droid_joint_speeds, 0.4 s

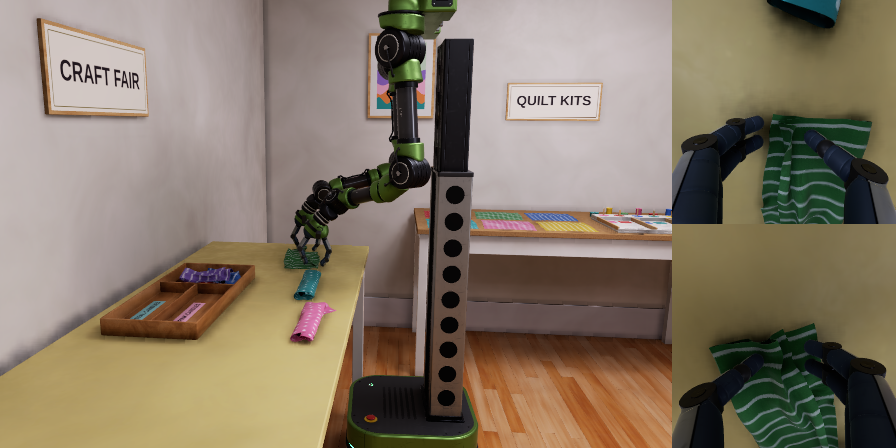R joints -11 -12 89 -15 -41 -157, 421 -170 830, -3 0 -100, -100 7 3, 44, tips 0 -31 145, 12 30 147, -12 30 147. L joints -42 -13 88 -42 -50 -112, 367 49 827, 6 0 -100, 99 11 6, 44, tips 0 31 145, 12 -30 147, -12 -30 146. Torso joints 803. Base. Camera 159 2000 1326, 7 -98 -18, -100 -7 1

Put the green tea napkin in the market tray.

[-0.03, -0.10, 0.07, -0.07, 0.06, 0.08, 0.65, 0.000, 0.000, 0.000, 0.000, 0.000, 0.000, 0.000, 0.000, 0.000, -0.04, -0.03, 0.04, 0.06, -0.06, -0.01, 0.65, 0.000, 0.000, 0.000, 0.000, 0.000, 0.000, 0.000, 0.000, 0.000, 0.000, 0.000, 0.000, 0.000]
